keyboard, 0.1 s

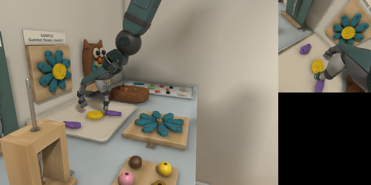R -144 212 545, 0 100 0, -95 0 30, 68, tips 15 5 124, 21 88 126, 4 88 125. Base. Camera 259, 1 29 96, 100 -3 0

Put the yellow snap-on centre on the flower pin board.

> f6
